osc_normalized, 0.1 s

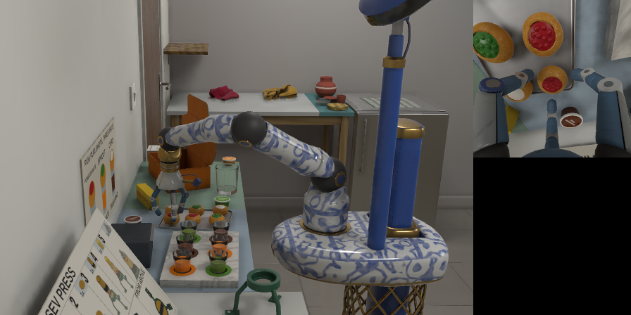R 551 -80 40, 0 0 -100, 71 71 0, 65, tips 0 -40 147, 35 20 147, -35 20 146. Base. Camera 418 1578 747, -5 -95 -30, -100 4 1

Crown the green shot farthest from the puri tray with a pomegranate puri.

[0.000, 0.001, -0.024, 0.000, 0.000, 0.000, 0.21, 0.000, 0.000, 0.000, 0.000, 0.000, 0.000, 0.000, 0.000, 0.000, 0.000, 0.000, 0.000]
